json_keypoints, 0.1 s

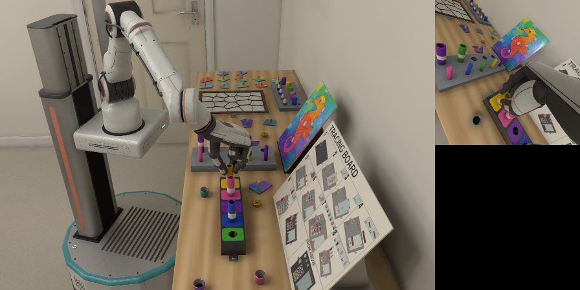R 581 -291 101, 3 3 -100, 68 73 4, 11, tips 22 51 176, 34 83 178, 9 82 177, -15 61 79, -31 60 72. Base. Camera 833 -1225 766, -25 82 -52, 96 28 -2
{"arm": {"points": [578.3, -295.2, 220.5, 570.9, -302.2, 100.0, 591.8, -279.9, 101.3], "thumb": [21.7, 50.5, 175.8], "index": [34.1, 82.5, 178.0], "middle": [8.7, 82.2, 177.4], "ring": [-14.6, 61.2, 79.3], "little": [-31.3, 59.7, 72.2]}, "base": [0.0, 0.0, 0.000]}

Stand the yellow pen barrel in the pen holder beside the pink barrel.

{"arm": {"points": [578.4, -295.1, 218.7, 574.7, -298.3, 98.4, 588.4, -283.8, 99.3], "thumb": [25.8, 73.7, 167.7], "index": [30.9, 68.0, 172.7], "middle": [7.8, 70.8, 171.8], "ring": [-15.0, 61.7, 78.9], "little": [-30.6, 59.6, 72.2]}}
